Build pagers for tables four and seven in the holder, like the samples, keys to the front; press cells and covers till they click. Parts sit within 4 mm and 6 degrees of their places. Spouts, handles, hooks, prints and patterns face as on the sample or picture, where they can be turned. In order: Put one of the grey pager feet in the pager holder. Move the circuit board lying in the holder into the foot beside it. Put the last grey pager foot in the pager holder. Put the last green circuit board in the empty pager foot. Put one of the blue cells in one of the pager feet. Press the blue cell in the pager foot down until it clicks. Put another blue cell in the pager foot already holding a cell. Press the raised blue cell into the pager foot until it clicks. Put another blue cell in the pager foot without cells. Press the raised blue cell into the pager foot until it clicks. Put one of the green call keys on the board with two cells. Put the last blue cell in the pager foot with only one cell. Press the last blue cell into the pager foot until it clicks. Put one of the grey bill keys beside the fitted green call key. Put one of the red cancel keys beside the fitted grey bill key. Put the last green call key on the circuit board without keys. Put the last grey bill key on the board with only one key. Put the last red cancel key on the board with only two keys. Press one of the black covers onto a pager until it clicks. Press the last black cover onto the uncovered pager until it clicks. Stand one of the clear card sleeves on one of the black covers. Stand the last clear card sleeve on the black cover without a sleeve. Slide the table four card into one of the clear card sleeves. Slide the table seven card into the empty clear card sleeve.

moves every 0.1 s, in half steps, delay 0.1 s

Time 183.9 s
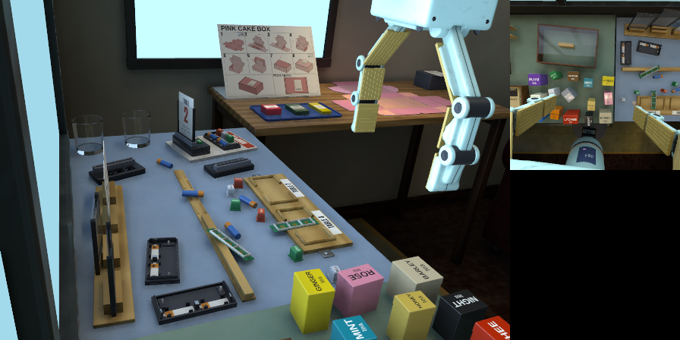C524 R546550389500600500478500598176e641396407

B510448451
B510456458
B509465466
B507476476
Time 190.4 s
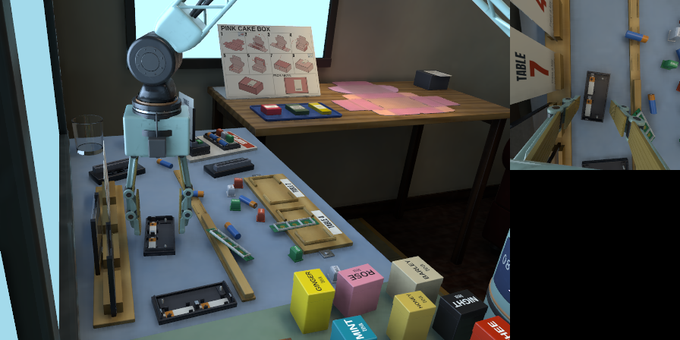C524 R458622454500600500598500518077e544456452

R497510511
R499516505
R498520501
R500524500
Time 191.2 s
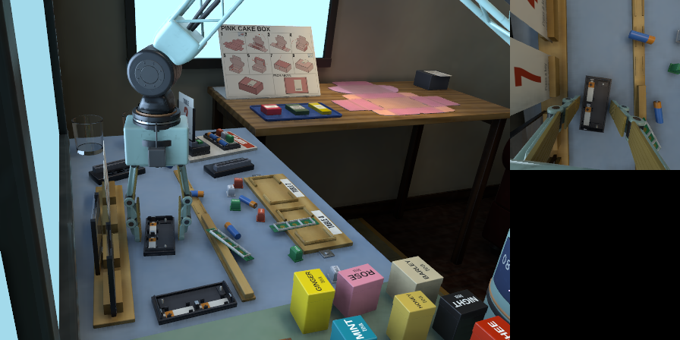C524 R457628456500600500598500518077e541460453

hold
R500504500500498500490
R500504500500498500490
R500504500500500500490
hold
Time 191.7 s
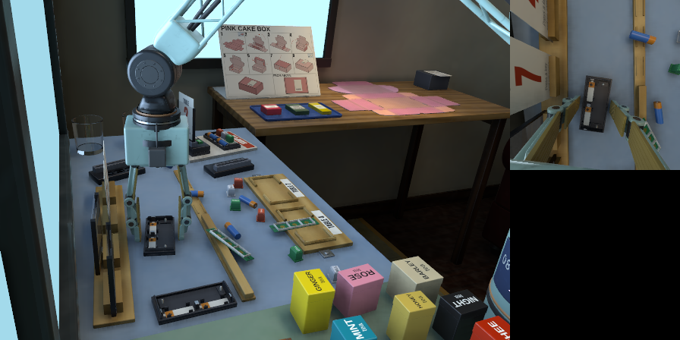C524 R457628456500600500598500519077e541460454

R500506500500500500494
hold
hold
hold
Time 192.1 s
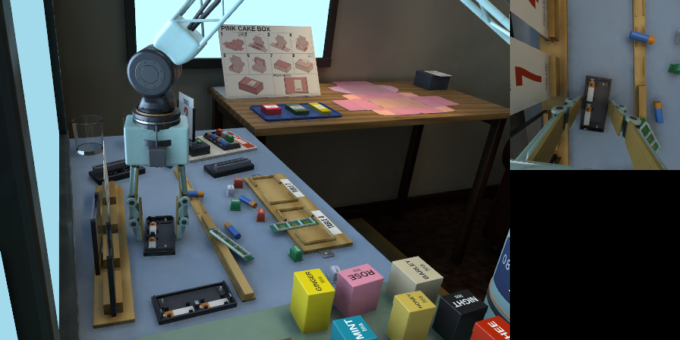C524 R457628456500600500598500519064e541460454

hold
hold
R502494499
R503480501
R509458508
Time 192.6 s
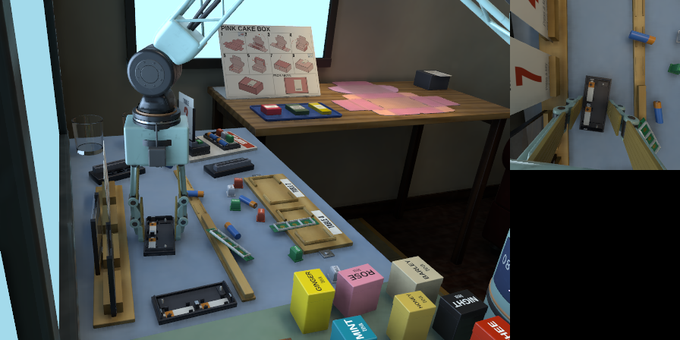C524 R458627456500600500598500519062e542460453

R521448520500498500500
R543460542500496500500
R564482562500494500500
R579496576499492498500
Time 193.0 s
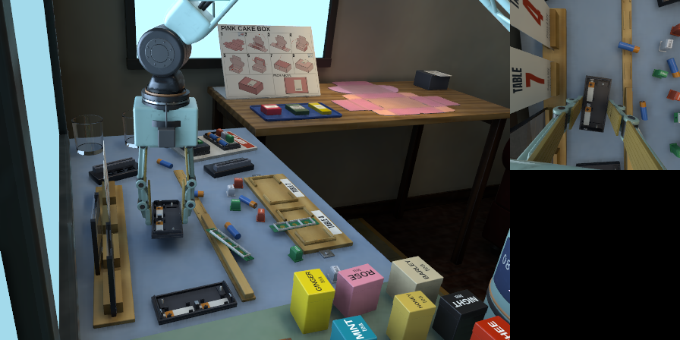C524 R463618461499600500598500520062e548452456

R589500585499492498500
R590502587501494497500
R590504587501492497500
R590506587502492496500
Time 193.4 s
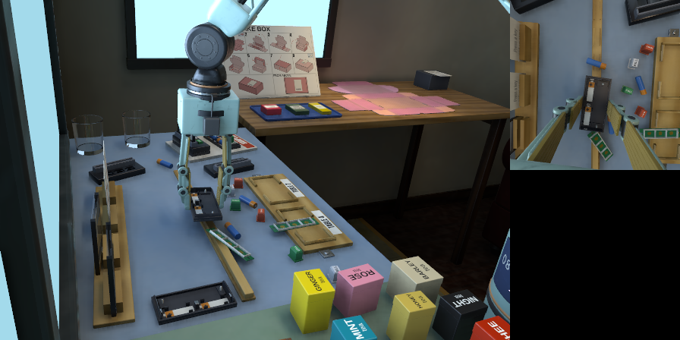C524 R481618479498600499597502526062e557442468

R593506587502492496500
R592506586501492495500
R590506587501492495500
R585506582502494496500
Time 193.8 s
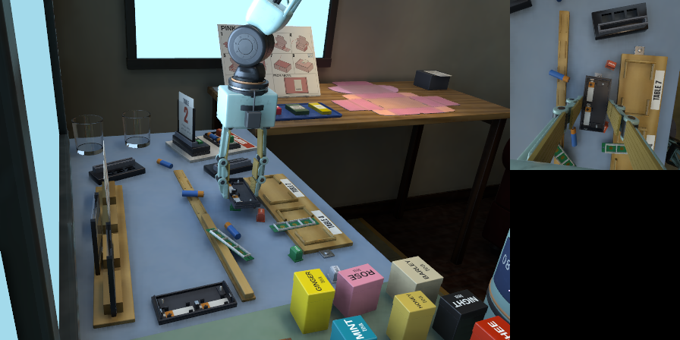C524 R501620498498600499595502532062e565437481

R580506574502494496500
R560506555502494496500
R537504536
R517504518
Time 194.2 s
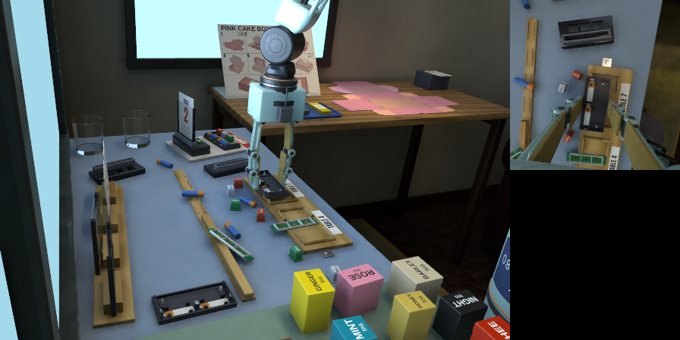C524 R518621514498600499593502536062e573433492

hold
R500502500
hold
hold
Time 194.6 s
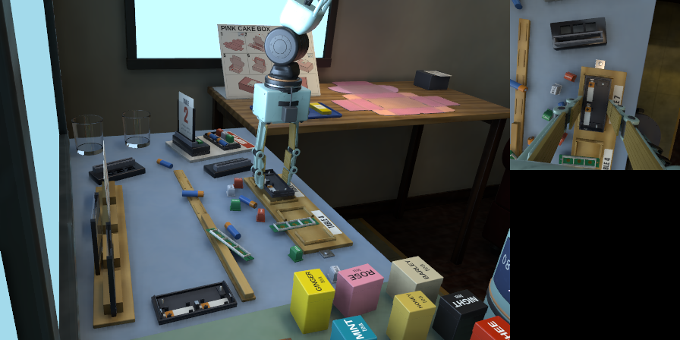C524 R520621516500600500593501537062e573434494

R498500501
hold
hold
R499506498
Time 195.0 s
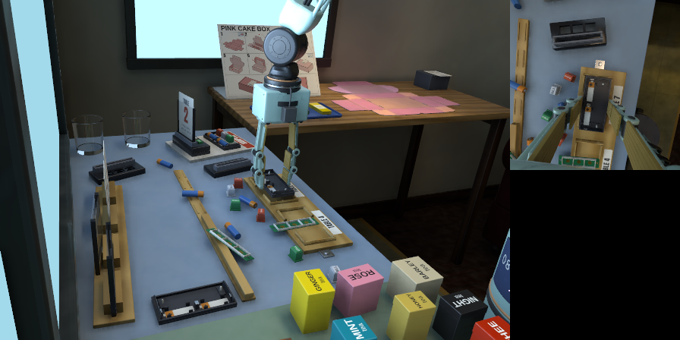C524 R520621516500600500593500537062e573434494

R499514498
R499514498
R502510499
R502508499
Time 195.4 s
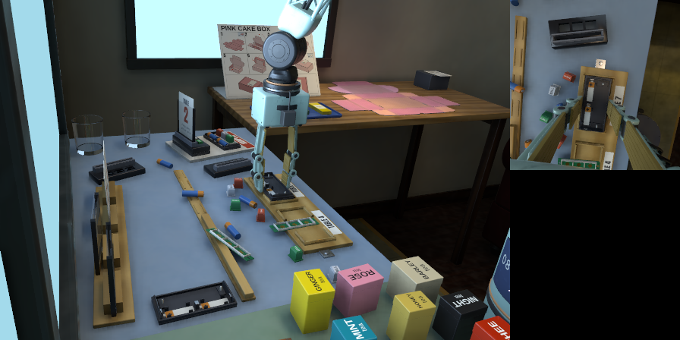C524 R520624516500600500593500537062e572435494

R500508500
hold
hold
R500502500500498500508
hold
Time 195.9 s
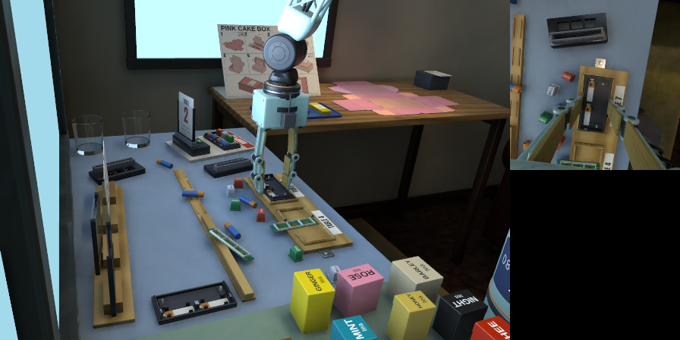C524 R520625516500600500593500537062e571436494

hold
hold
R500500500
R500492500
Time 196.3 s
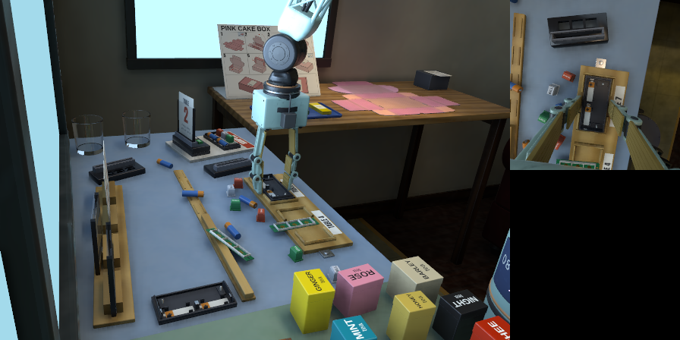C524 R520625516500600500593500537070e571436494

R500484500500502500500
R502472496500506500500
R505466488500512500472
R513474467500534500500
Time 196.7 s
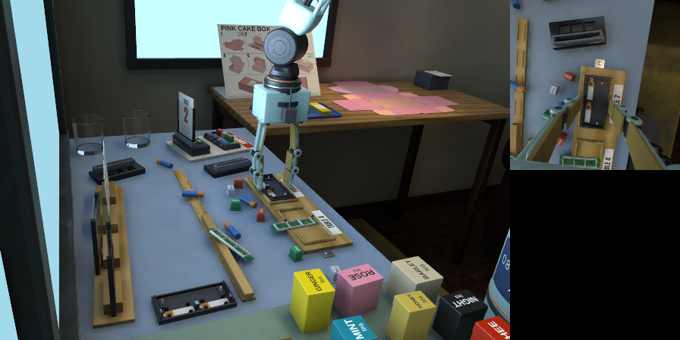C524 R520621516500600500594500534070e573434493

R520488447500556500500
R520500435500566500500
R523500433499568498500
R525502435497568499500
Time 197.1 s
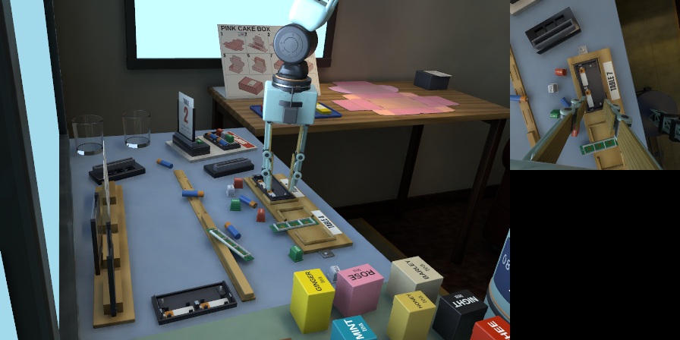C524 R525618504499600501600501493043e576429486

R525504435497568499500
R525504435497568499500
R523504433497568499500
R525502435497566499500
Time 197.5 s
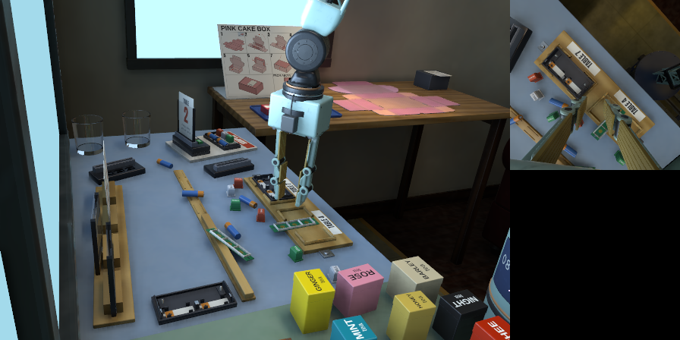C524 R530619489499600501582501443043e576426477

R524504438497566499500
R520506447497556499500
R515506461497542499500
R510504478497526499500
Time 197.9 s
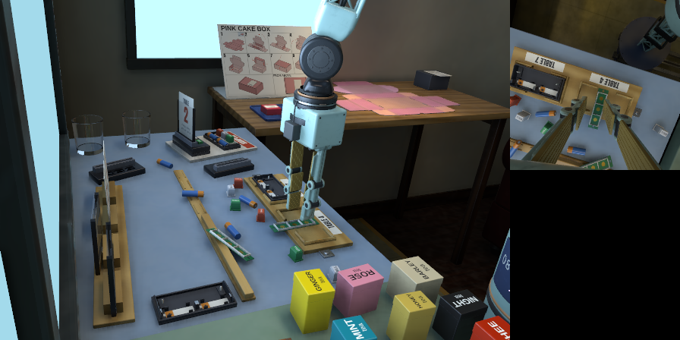C524 R535620477499600502549502413042e576425469

R504502491
R499502498497502499500
hold
hold
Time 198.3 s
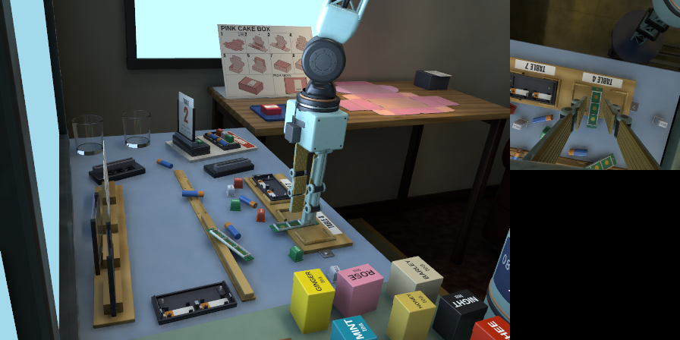C524 R536620475500600501542501409042e576425467

hold
R503506501
R504514500
R503516501
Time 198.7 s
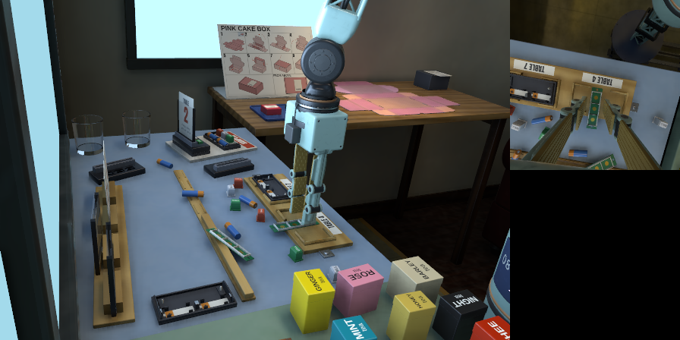C524 R536621475500600500542500409043e575425467

R500516500
R500512500
R500508500
R500504500
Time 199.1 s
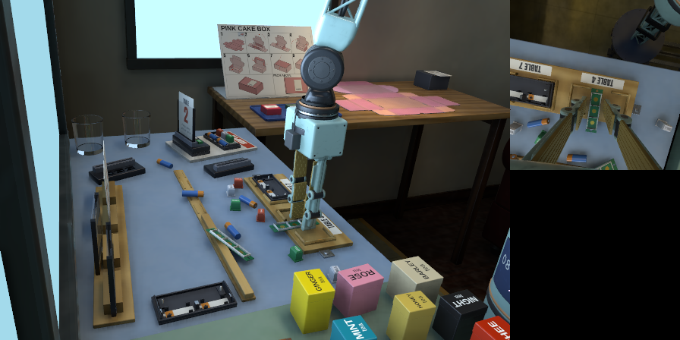C524 R536625475500600500542500409043e572428468

R500502500
hold
R500500500500500500483
hold
hold
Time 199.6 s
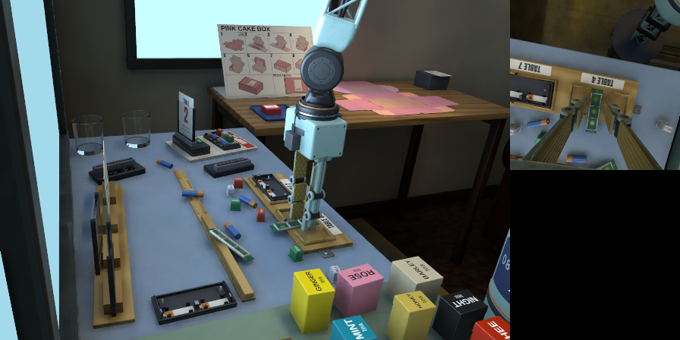C524 R536625475500600500542500409043e572428468

hold
hold
hold
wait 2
R501490502
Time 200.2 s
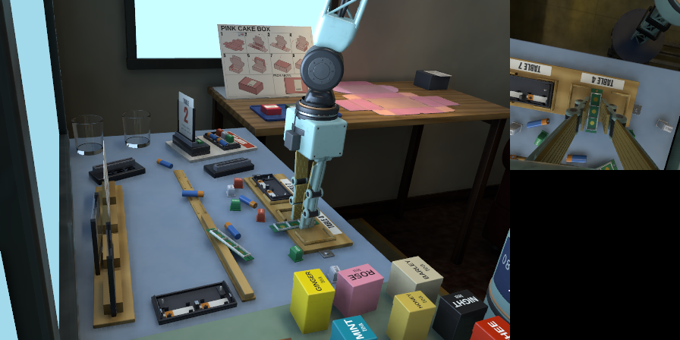C524 R536625475500600500542500409027e572428468

R499478505500496500500
R494464522500480500500
R485458541500462500500
R481472559499446498500
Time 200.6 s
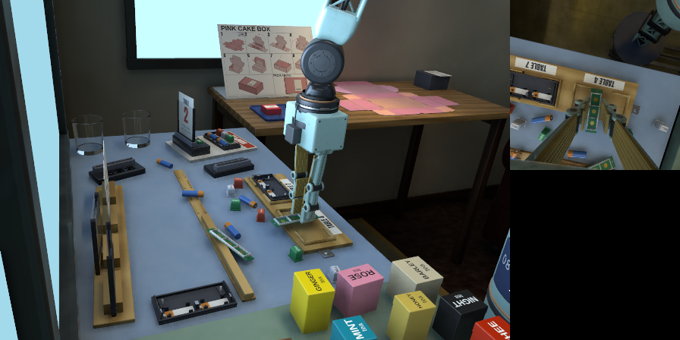C524 R535620477500600500548500412027e576425469

R479490568499436498500
R476500574500434500500
R477500576501434502500
R478502573503432501500
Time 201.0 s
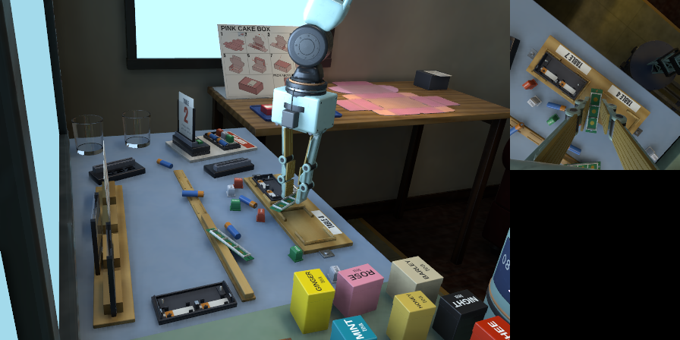C524 R531616491500600499582499442027e578425478

R478506573503432501500
R478504573503432501500
R476504574504432502500
R479506570504434502500
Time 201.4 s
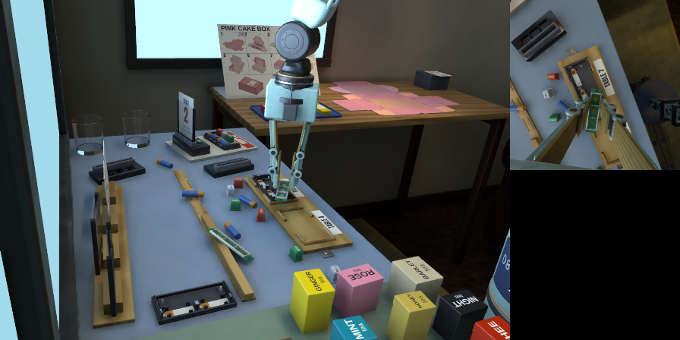C524 R526617507501600498600499491027e577428488

R481506562503444501500
R484506549503456501500
R492506526504476502500
R498504508504492502500
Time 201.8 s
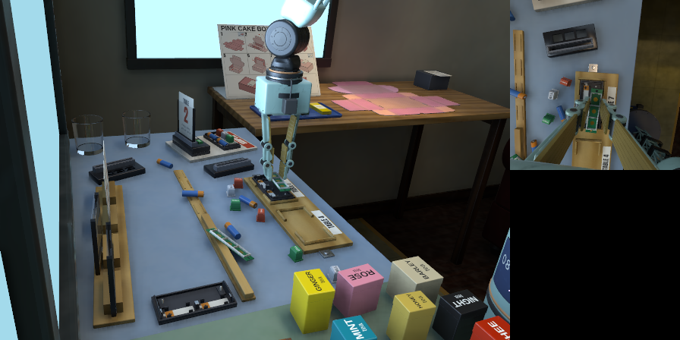C524 R522618520501600498595500530027e576432496

R500502500
hold
hold
hold
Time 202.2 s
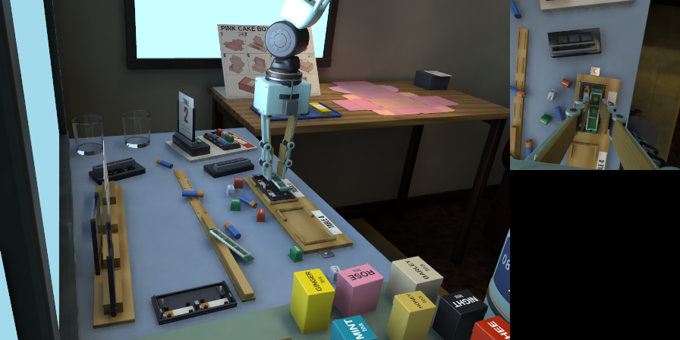C524 R521619522500600500593500537027e576433497

R500506500
R499512498
R499512498
R502508499
